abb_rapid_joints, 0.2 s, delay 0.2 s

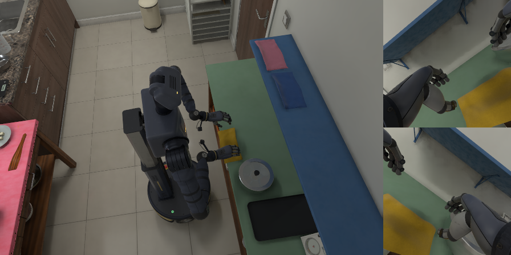R joints 10 36 -76 118 -55 -69 91, 394 -62 893, 57 10 -82, 82 7 57, 52, tips 15 13 124, 21 80 125, 4 81 126, -13 81 122, -28 84 109. L joints 17 53 -82 121 -54 -61 103, 403 140 893, 56 -14 -82, -81 13 -57, 53, tips 15 -13 125, 21 -80 125, 4 -81 126, -13 -81 121, -28 -83 109. Torso joints 810. Base. Camera 100 -701 2378, 5 50 -86, 98 -19 -6
T_ROB_R: MoveAbsJ [9.5,35.6,-75.6,117.9,-54.8,-68.7,90.5], vmax, fine, tool0;
T_ROB_R: g_MoveTo 52.5;
T_ROB_R: Set_thumb [15.0,13.1,124.2];
T_ROB_R: Set_index [21.1,80.5,125.4];
T_ROB_R: Set_middle [3.7,80.7,125.5];
T_ROB_R: Set_ring [-12.5,81.1,121.6];
T_ROB_R: Set_little [-27.7,83.6,109.5];
T_ROB_L: MoveAbsJ [17.2,52.6,-81.8,121.0,-54.1,-61.4,103.4], vmax, fine, tool0;
T_ROB_L: g_MoveTo 52.9;
T_ROB_L: Set_thumb [14.6,-12.7,124.6];
T_ROB_L: Set_index [21.1,-80.4,125.1];
T_ROB_L: Set_middle [4.1,-80.7,125.5];
T_ROB_L: Set_ring [-12.6,-81.1,121.5];
T_ROB_L: Set_little [-27.9,-83.1,109.4];
Set_torso [810.0];
Set_base [0.0,0.0,0.0];

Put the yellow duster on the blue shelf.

T_ROB_R: MoveAbsJ [10.0,36.0,-75.8,119.7,-54.0,-69.6,89.3], vmax, fine, tool0;
T_ROB_R: g_MoveTo 52.7;
T_ROB_R: Set_thumb [15.2,12.9,124.2];
T_ROB_R: Set_index [21.0,80.7,125.4];
T_ROB_R: Set_middle [3.8,80.8,125.5];
T_ROB_R: Set_ring [-12.5,81.0,121.6];
T_ROB_R: Set_little [-27.6,82.8,109.4];
T_ROB_L: MoveAbsJ [17.7,53.2,-81.8,122.7,-53.1,-62.0,102.3], vmax, fine, tool0;
T_ROB_L: g_MoveTo 53.0;
T_ROB_L: Set_thumb [14.7,-12.4,124.6];
T_ROB_L: Set_index [21.1,-80.1,125.2];
T_ROB_L: Set_middle [4.2,-80.3,125.5];
T_ROB_L: Set_ring [-12.5,-80.8,121.5];
T_ROB_L: Set_little [-27.8,-82.8,109.3];
Set_torso [781.1];
